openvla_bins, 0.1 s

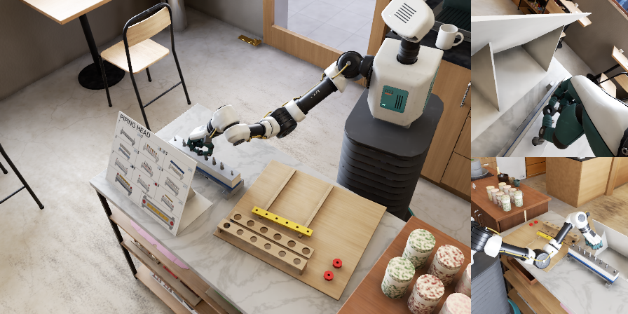R -129 -12 1688, 2 73 69, -90 -29 33, 8, tips 18 29 107, 18 61 108, 7 44 68, -10 42 60, -22 40 54. Base. Camera 2160, -6 -69 -73

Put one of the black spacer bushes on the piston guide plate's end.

124 125 131 128 127 127 15 128 128 128 128 128 128 128 128 128 128 128 128 128 128 128 128 128 128
